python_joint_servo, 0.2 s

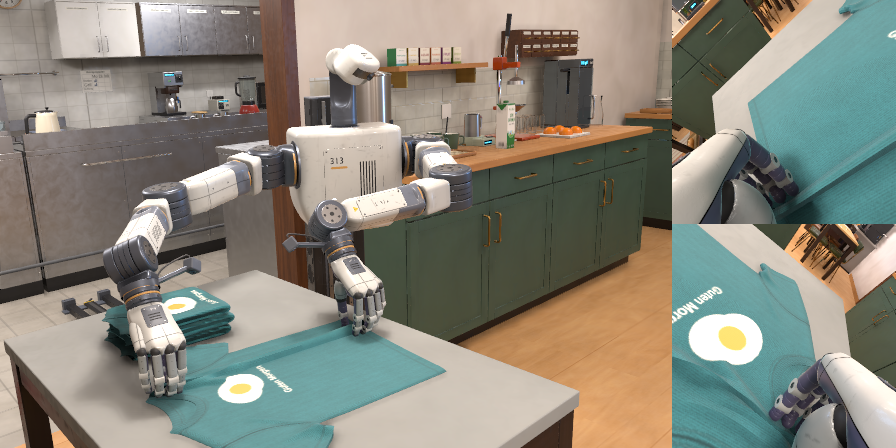R joints 80 51 -82 43 106 -53 -35, 708 -488 816, 2 1 -100, 94 33 2, 26, tips 14 13 124, 21 53 126, 4 55 125, -12 54 122, -28 55 109. L joints 85 -10 -94 69 49 -91 100, 585 -138 816, 2 0 -100, -94 -34 -2, 27, tips 15 -13 124, 21 -54 126, 4 -56 125, -12 -55 122, -28 -55 109. Torso joints 567. Base. Camera 1698 -448 1313, -94 24 -24, 25 97 -4
right.servo_j([1.404, 0.882, -1.434, 0.748, 1.857, -0.920, -0.612])
right.gripper.move(0.026)
right.move_thumb(0.014, 0.013, 0.124)
right.move_index(0.021, 0.053, 0.126)
right.move_middle(0.004, 0.055, 0.125)
right.move_ring(-0.012, 0.054, 0.122)
right.move_little(-0.028, 0.055, 0.109)
left.servo_j([1.485, -0.168, -1.649, 1.208, 0.861, -1.593, 1.749])
left.gripper.move(0.027)
left.move_thumb(0.015, -0.013, 0.124)
left.move_index(0.021, -0.054, 0.126)
left.move_middle(0.004, -0.056, 0.125)
left.move_ring(-0.012, -0.055, 0.122)
left.move_little(-0.028, -0.055, 0.109)
torso.move(0.567)
base.move(0.000, 0.000, 0.000)

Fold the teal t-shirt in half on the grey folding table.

right.servo_j([1.394, 0.875, -1.432, 0.733, 1.864, -0.918, -0.624])
right.gripper.move(0.021)
right.move_thumb(0.015, 0.013, 0.124)
right.move_index(0.021, 0.047, 0.125)
right.move_middle(0.004, 0.050, 0.125)
right.move_ring(-0.012, 0.048, 0.122)
right.move_little(-0.028, 0.050, 0.109)
left.servo_j([1.479, -0.172, -1.655, 1.199, 0.860, -1.588, 1.746])
left.gripper.move(0.021)
left.move_thumb(0.015, -0.014, 0.124)
left.move_index(0.021, -0.048, 0.125)
left.move_middle(0.004, -0.051, 0.125)
left.move_ring(-0.012, -0.049, 0.122)
left.move_little(-0.028, -0.050, 0.109)
